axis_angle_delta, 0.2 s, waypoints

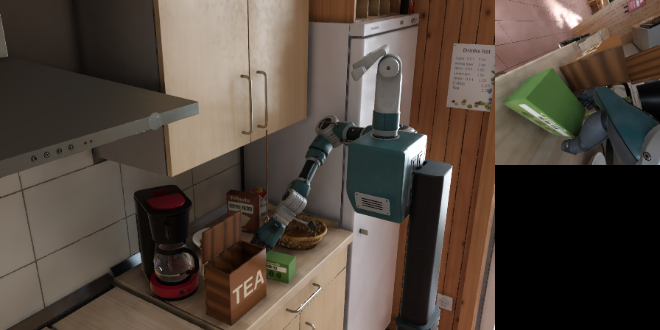R 442 61 67, 42 4 -90, -10 99 0, 80, tips 15 -1 124, 21 94 125, 4 94 125, -13 94 122, -28 96 107. Camera -448 1336 985, 56 -75 -35, -81 -59 -2

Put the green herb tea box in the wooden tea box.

position: 0.5 0.1 0.0; rotation: -1.00 0.04 0.06 0.5; gripper: 8.0; thumb: 0.0 -0.1 0.0; index: 0.0 0.0 0.0; middle: 0.0 0.0 0.0; ring: 0.0 0.0 0.0; little: 0.0 -0.1 0.1
